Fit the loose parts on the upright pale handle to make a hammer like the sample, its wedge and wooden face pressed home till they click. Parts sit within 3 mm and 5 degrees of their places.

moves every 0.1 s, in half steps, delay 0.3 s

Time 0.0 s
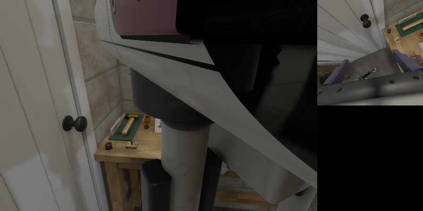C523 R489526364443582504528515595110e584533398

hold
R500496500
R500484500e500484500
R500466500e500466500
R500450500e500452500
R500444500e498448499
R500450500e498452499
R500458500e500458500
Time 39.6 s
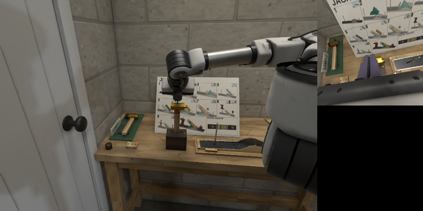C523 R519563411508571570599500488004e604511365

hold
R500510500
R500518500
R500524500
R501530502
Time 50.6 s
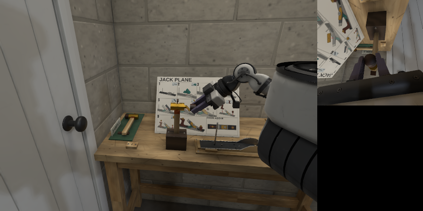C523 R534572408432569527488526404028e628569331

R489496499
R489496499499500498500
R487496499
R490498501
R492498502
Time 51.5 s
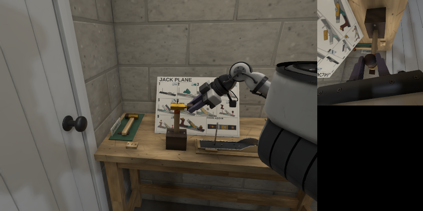C523 R530571408433569527489526404028e628567334

R486500502
R488500501
R488500501
R488500501
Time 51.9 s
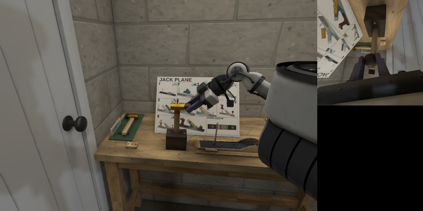C523 R528571408433569527489526404028e627567336

hold
R500500500
hold
hold
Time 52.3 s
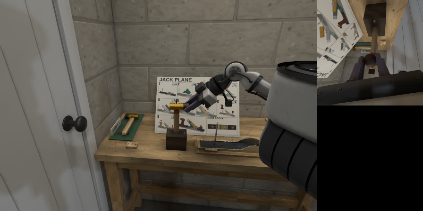C523 R527571408434570527489526404028e626566337

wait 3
R502502499
R506502498
R510502497
R512500497
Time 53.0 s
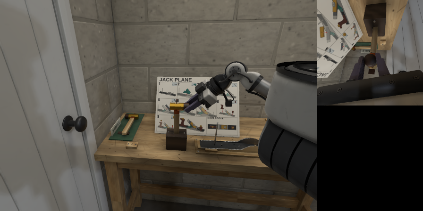C523 R527571408433570527489526404028e627566336

hold
hold
hold
R502500499499498498522
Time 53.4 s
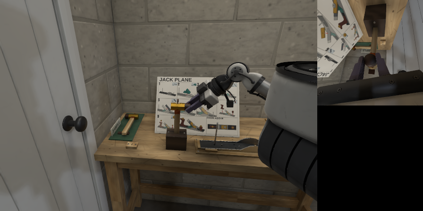C523 R528571408433569527489526404028e627567335

R498500501
hold
R498500501
R498500501
R500498500
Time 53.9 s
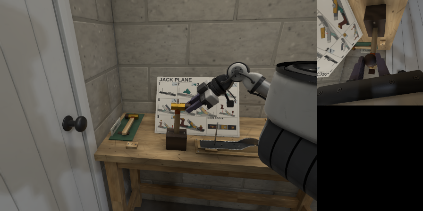C523 R528571408433569526489526404028e627567335

R511488495
R524472490
R539454484
R546442480
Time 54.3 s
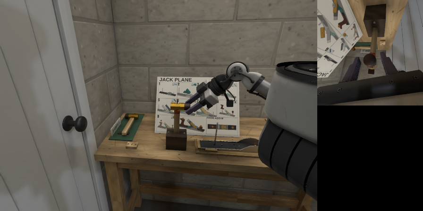C523 R529570408433569526490526404050e627566335

R549432481
R543430483
R532444488
R520464491
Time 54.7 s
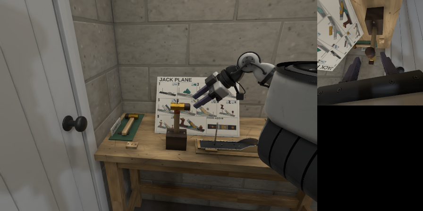C523 R537560404433569526490526404050e631561331

R509484496
hold
R500500500
hold
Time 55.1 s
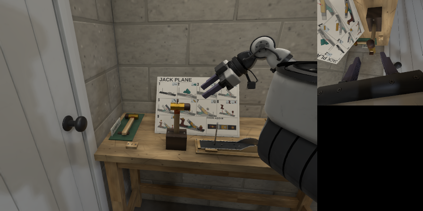C523 R542551402433570526490526404050e633557330

hold
hold
hold
hold
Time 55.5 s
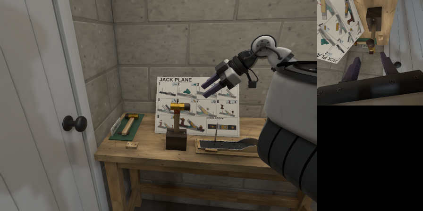C523 R542551402433569526490526404050e633557330

hold
hold
hold
hold
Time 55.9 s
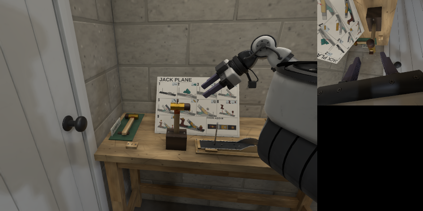C523 R542551402433569526490526404050e633557330

done
